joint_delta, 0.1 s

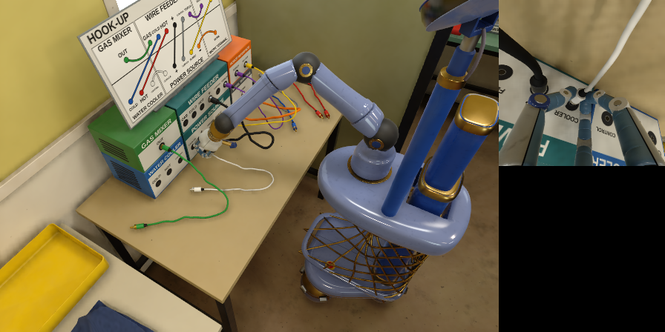R joints -3 50 33 88 -75 36 -10, 673 219 867, 54 -1 -84, 2 100 0, 10, tips 0 -17 148, 6 10 146, -4 9 147. Torso joints 501. Base. Camera -32 928 1911, 36 -53 -76, -85 -52 -4

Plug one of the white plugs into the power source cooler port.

R499500498500496496505531t500536476i467473464m533473464 B500500500
